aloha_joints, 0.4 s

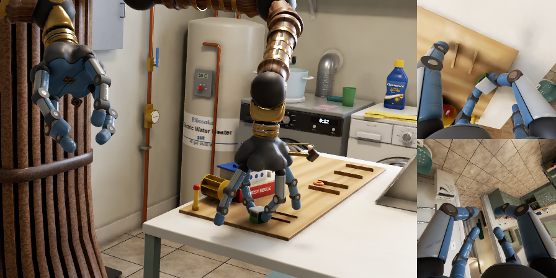R joints 97 92 -101 142 33 -75 63, 566 -543 278, 63 -39 -67, 74 3 68, 56, tips 0 -38 179, 38 0 179, 0 38 179, -38 0 179. L joints 7 90 -118 80 95 -63 -131, 689 -80 38, 0 0 -100, 92 -39 0, 24, tips 0 20 178, 115 0 177, 0 -23 179, -117 0 177. Torso joints 412. Base. Camera 1259 -1305 498, -49 84 -22, 86 52 6
[0.120, 1.570, -2.058, 1.392, 1.657, -1.091, -2.294, 0.12, 0.000, 0.020, 0.178, 0.115, 0.000, 0.177, 0.000, -0.023, 0.179, -0.117, 0.000, 0.177, 1.692, 1.602, -1.769, 2.475, 0.579, -1.307, 1.102, 0.29, 0.000, -0.038, 0.179, 0.038, 0.000, 0.179, 0.000, 0.038, 0.179, -0.038, 0.000, 0.179, 0.412, 0.000, 0.000, 0.000]

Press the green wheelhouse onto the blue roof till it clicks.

[0.198, 1.656, -2.028, 1.550, 1.668, -1.118, -2.217, 0.05, 0.000, 0.007, 0.171, 0.115, 0.000, 0.177, 0.000, -0.002, 0.167, -0.116, 0.000, 0.177, 1.692, 1.599, -1.773, 2.475, 0.573, -1.307, 1.104, 0.29, 0.000, -0.038, 0.179, 0.038, 0.000, 0.179, 0.000, 0.038, 0.179, -0.037, 0.000, 0.179, 0.415, 0.000, 0.000, 0.000]
